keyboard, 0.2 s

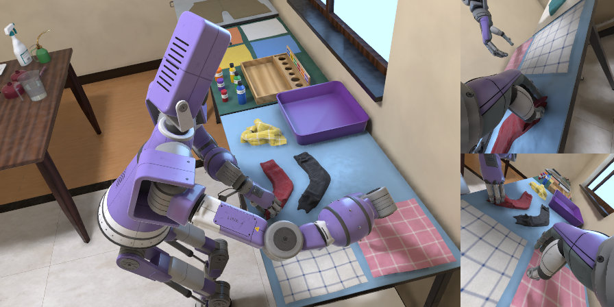R 257 1022 781, 0 100 0, -20 0 98, 48, tips 15 15 124, 21 78 126, 4 79 125, -12 79 122. L -12 1101 909, 16 97 18, -87 5 49, 21, tips 16 -32 122, 21 -67 124, 4 -70 124, -12 -68 122. Base. Camera 1876, -9 66 75, 99 13 0

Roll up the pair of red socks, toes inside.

L> f1 w1 x6 thumb 0 -1 0 index 0 1 0 middle 0 2 0 ring 0 1 0
